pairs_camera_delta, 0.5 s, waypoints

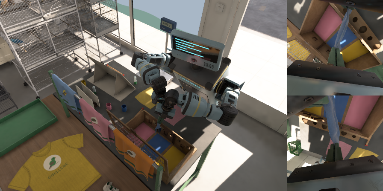R 122 78 1328, 16 72 68, -96 -6 28, 2. L 97 157 1248, -27 71 65, 94 34 2, 2. Base. Camera 1242, 0 -70 -72

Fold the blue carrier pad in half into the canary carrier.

R: position x=-22 y=+25 z=-22 rotation rx=-0.4 ry=+11.0 rz=+9.7 grip=+3 | L: position x=-50 y=+17 z=-14 rotation rx=-1.4 ry=+7.9 rz=+11.8 grip=-2 | base forward=+0 left=+0 turn_left=+0.0
